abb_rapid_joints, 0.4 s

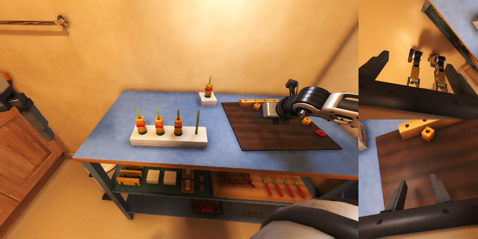R joints 91 112 -106 122 -131 50 55, 355 -538 893, 56 -31 -76, -48 -88 0, 46. L joints 110 45 -87 108 -71 101 -115, 397 169 1053, 0 0 -100, 0 -100 0, 110. Torso joints 369. Camera 116 -37 1251, 68 -34 -65, -44 -90 0
T_ROB_R: MoveAbsJ [91.2,111.9,-105.5,121.7,-130.7,49.8,54.7], vmax, fine, tool0;
T_ROB_R: g_MoveTo 45.9;
T_ROB_L: MoveAbsJ [109.6,44.6,-87.2,107.7,-71.4,101.2,-114.7], vmax, fine, tool0;
T_ROB_L: g_MoveTo 110.0;
Set_torso [369.3];

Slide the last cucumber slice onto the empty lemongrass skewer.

T_ROB_R: MoveAbsJ [89.5,112.0,-102.5,103.0,-113.4,39.8,31.6], vmax, fine, tool0;
T_ROB_L: MoveAbsJ [109.8,44.5,-87.2,107.5,-71.2,101.4,-114.8], vmax, fine, tool0;
Set_torso [367.9];
